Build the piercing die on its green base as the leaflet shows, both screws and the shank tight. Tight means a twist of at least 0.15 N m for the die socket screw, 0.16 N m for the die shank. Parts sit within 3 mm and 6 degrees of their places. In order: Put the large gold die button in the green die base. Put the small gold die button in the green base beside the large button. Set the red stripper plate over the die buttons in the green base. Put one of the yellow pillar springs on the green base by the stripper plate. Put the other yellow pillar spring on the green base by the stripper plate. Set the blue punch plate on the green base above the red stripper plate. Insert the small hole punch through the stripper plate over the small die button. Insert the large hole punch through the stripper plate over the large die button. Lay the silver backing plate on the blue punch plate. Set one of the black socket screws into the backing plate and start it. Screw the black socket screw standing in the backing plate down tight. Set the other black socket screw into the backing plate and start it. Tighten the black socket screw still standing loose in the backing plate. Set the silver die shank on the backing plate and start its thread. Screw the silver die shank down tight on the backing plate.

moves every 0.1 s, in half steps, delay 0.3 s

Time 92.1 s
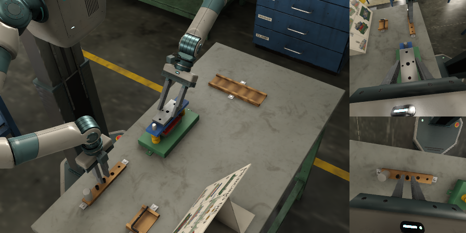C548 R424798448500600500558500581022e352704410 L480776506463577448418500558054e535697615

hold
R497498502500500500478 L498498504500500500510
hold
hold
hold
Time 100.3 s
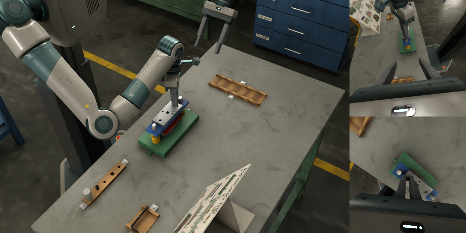C548 R489775517500600500473500404011e431739462 L521747562463577447418500558079e518671675

R492500498500644500500e501498497
R492500498500636500500e500498500
R492500498500598500500
R493500500500554500510
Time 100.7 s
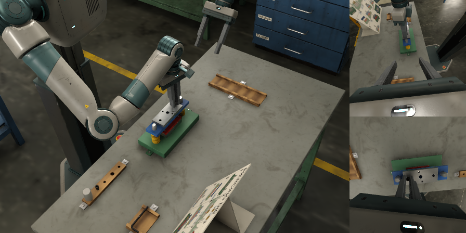C548 R488775517500600500412500453011e431738462 L521747562463577447418500558079e518671675

R494500499500520500507
hold
R497498499
R497498499500492500500e510486489
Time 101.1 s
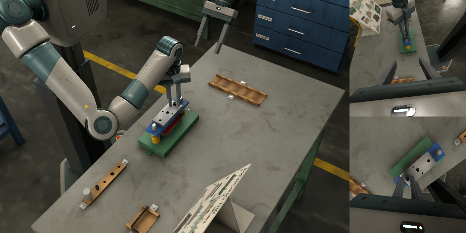C548 R488775516500600500400500494018e430739462 L520747562463577447418500558079e518671675

R498498501500456500500e531438449
R500498500500412500500e557378411
R499496498500378500500e567348404
R498498497501364502500
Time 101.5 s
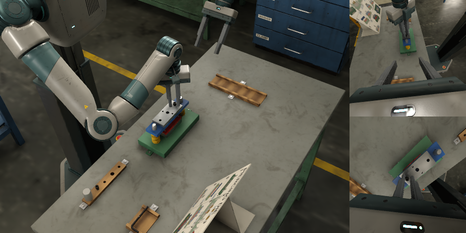C548 R488776517500600500401500488018e431737460 L520747562463577447418500558079e518671675

R496498498501358502500
R497498499501358502500
R497496502501356502500
R498496501501358502500e524440485
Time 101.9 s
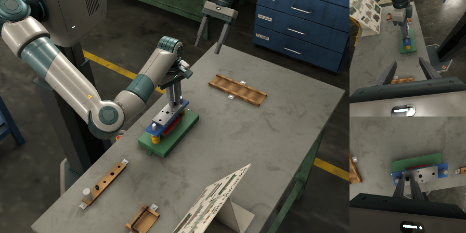C548 R488776516500600499432500427018e440716447 L521747562463577447418500558079e518671675

R498498501501356502500
R498498501502358499500
R497498502502358499500
R497498502500358500500
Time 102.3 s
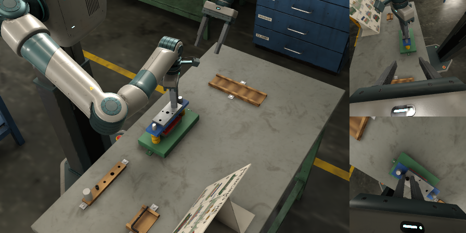C548 R488775517500600499506499400018e444706445 L520747562463577447418500558079e518671675

R496498500500356500500
R496498500500356500500
R496498500501356502500
R496498500501358502500
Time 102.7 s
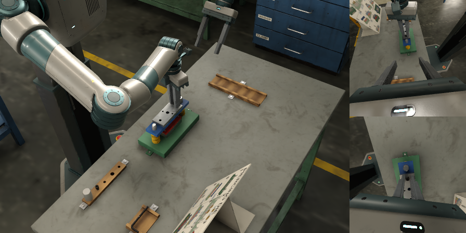C548 R488775517500600500576499435018e447699444 L520747562463577447418500558079e518671675

R496496500500358500500
R496498498500358500500
R496498498500356500500
R496498498500356500500
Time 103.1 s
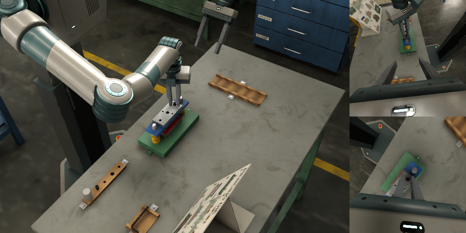C548 R488775517500600500600500510018e449692443 L521747562463577447418500558079e518671675

R497498499500356500500
R497496499500358500500
R496498500500358500500
R496498498500358500500
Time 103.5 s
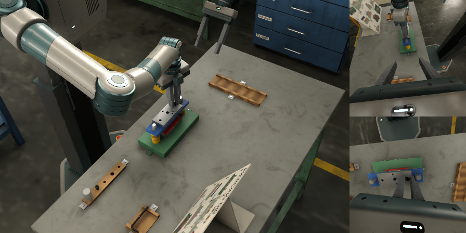C548 R488775517500600500561500579018e451685443 L520747562463577447418500558079e518671675

R496498498500356500500
R499498498500364500500
R497498499500402500500
R497498499500446500500
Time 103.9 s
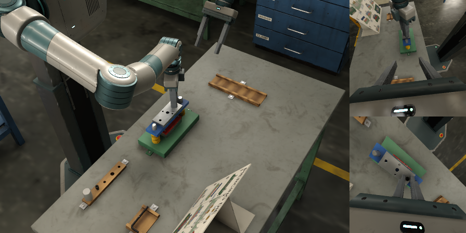C548 R488775517500600500486500599018e453680444 L521747562463577447418500558079e518671675

hold
R497498499500494500482
hold
R497498499
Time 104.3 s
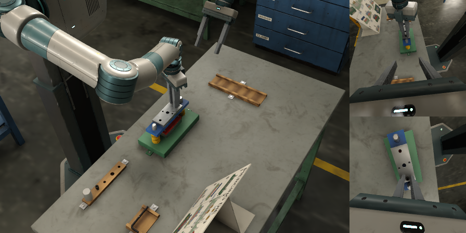C548 R488775517500600500446500584018e454677445 L521747562463577447418500558079e518671675

hold
hold
hold
hold
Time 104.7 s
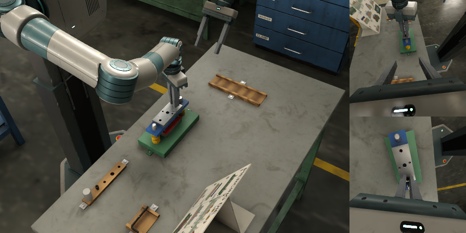C548 R488775517500600500445500584011e454677445 L521747562463577447418500558079e518671675

hold
R497498499500544500500e501502502
R497498499500590500500
R497498499500626500500
R497498499500638500500
R497498499500642500500
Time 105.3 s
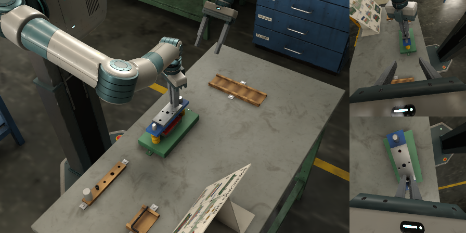C548 R488775517500600500462500593011e454677445 L521747562463577447418500558079e518671675

R497498499500642500500
R497498499500642500500
R497498499500642500500
R497498499500644500500
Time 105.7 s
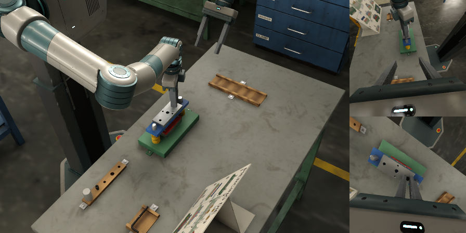C548 R488775517500600500539500592011e452683444 L521747562463577447418500558079e518671675

R497498499500644500500
R497498499500644500500
R497498499500642500500
R497498499500642500500
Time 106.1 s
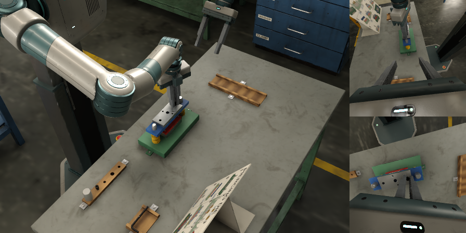C548 R488775517500600500593500536011e450689443 L521747562463577447418500558079e518671675

R496498498500644500500
R496498498500644500500
R496498498500644500500
R494498499500642500500e485542507
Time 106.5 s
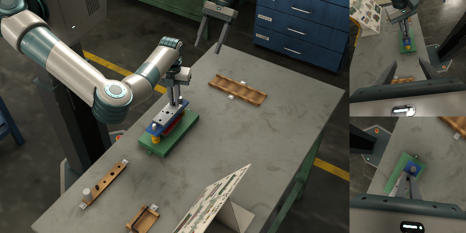C548 R488775517500600500591500458011e447697443 L521747562463577447418500558079e518671675

R494498499500642500500
R494498499500642500500
R496498500500644500500
R496498500500644500500
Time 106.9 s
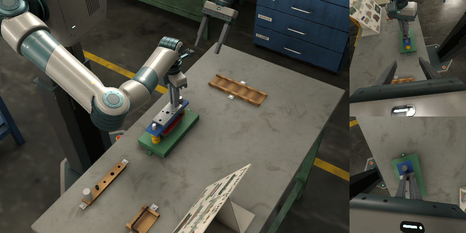C548 R488775517500600500532500405011e445704444 L521747562463577447418500558079e518671675

R496498500500644500500
R496498500500642500500
R496498500500642500500
R496498500500642500500
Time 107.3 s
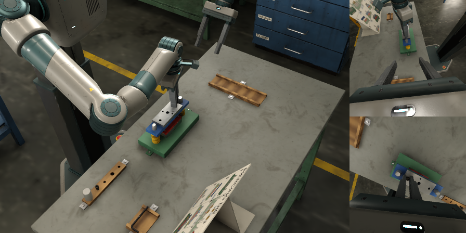C548 R488775517500600500454500411011e441712446 L521747562463577447418500558079e518671675

R496498500500636500500
R496498500500598500500
R496498500500556500510
R496498500500520500507
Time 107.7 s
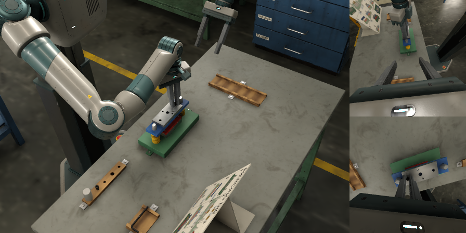C548 R488776517500600500404500471011e438721450 L521747562463577447418500558079e518671675

R497498499500498500500e508486495
R497500499500456500500e523448476
R499498498500412500500
R499498498500378500500 L497498499
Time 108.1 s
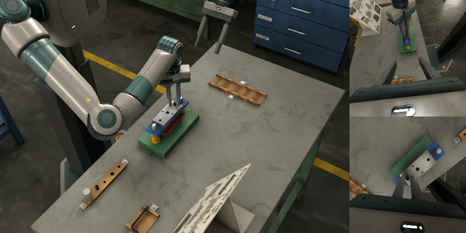C548 R488775517500600500400500494018e437724451 L520747562463577447418500558079e518671675

R497498499501364502500
R496498500501358502500
R496498500501358502500
R497498499502356499500
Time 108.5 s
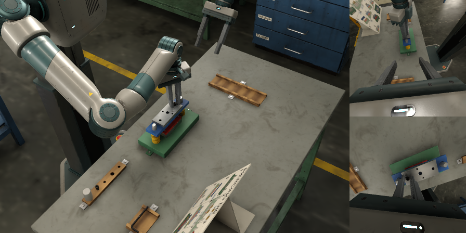C548 R488776517500600499419500441018e441714447 L521747562463577447418500558079e518671675

R497498499502358499500
R497498499502358499500e520446490
R496498500500358500500
R497496499500356500500
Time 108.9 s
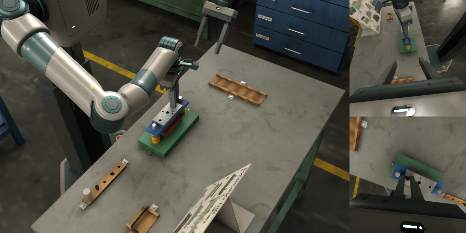C548 R488776517500600500486500401018e444705444 L520747562463577447418500558079e518671675

R497496499500356500500
R497496499500356500500
R497498499500358500500
R497498499500358500500
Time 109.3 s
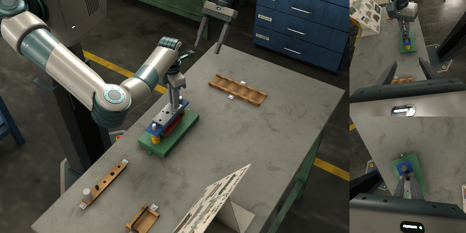C548 R488776517500600500562500421018e447697443 L520747562463577447418500558079e518671675

R496498498500358500500
R497498499501356502500
R497498499501356502500
R497498499500356500500
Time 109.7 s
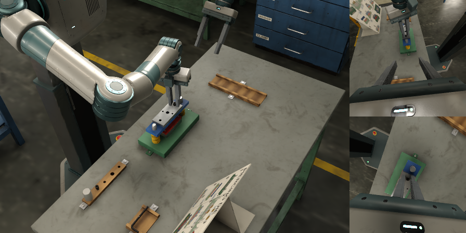C548 R488776517501600500599499490018e450690443 L520747562463577447418500558079e518671675

R497498499500358500500
R496498500500358500500e515462509
R497498499500358500500
R497498499500356500500
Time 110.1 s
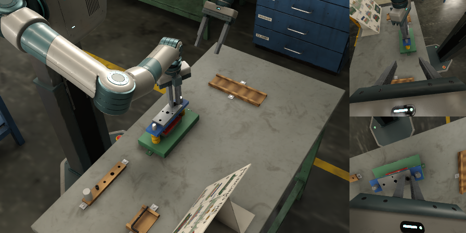C548 R488776517500600500576500565018e452684444 L520747562463577447418500558079e518671675

R497498499500356500500
R496498498500356500500
R497498499500364500500
R496498498500402500500
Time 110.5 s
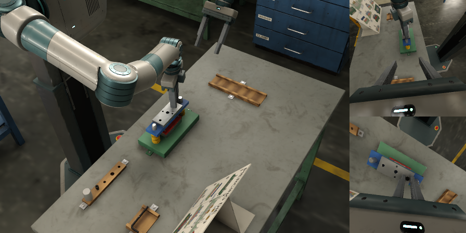C548 R488776517500600500506500600018e454678445 L520747562463577447418500558079e518671675

R497498499500446500500
hold
R497498499500494500482
hold
